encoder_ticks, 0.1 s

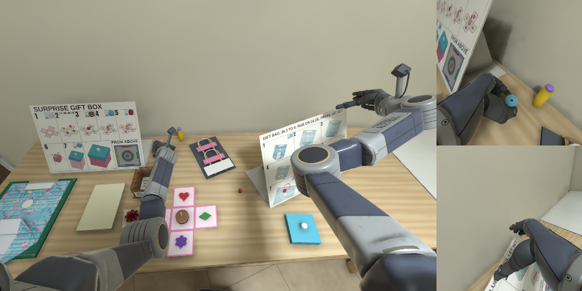R joints 1 73 68 65 -11 -68 4, 712 -425 1093, 62 54 -57, 65 -76 0, 96, tips 15 -12 123, 21 106 124, 4 106 125, -13 107 122, -28 104 102. L joints -6 39 18 39 -51 -29 108, 736 273 796, 67 -23 -71, -33 -94 0, 14, tips 15 -27 124, 15 -66 125, 7 -45 63, -10 -43 55, -22 -41 51. Torso joints 609. Base. Camera 116 4 1470, 69 4 -73, 5 -100 0
2054,2880,2826,2782,1927,1279,2089,96,15,-12,123,21,106,124,4,106,125,-13,107,122,-28,104,102,1980,2492,2254,2490,1467,1719,3274,14,15,-27,124,15,-66,125,7,-45,63,-10,-43,55,-22,-41,51,609,0,0,2048

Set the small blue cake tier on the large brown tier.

2054,2880,2826,2784,1927,1278,2089,96,15,-12,123,21,106,124,4,106,125,-13,107,122,-28,104,102,1960,2393,2254,2695,1680,1668,3042,0,16,-41,120,17,-53,122,7,-45,63,-10,-43,56,-21,-41,50,609,0,0,2048
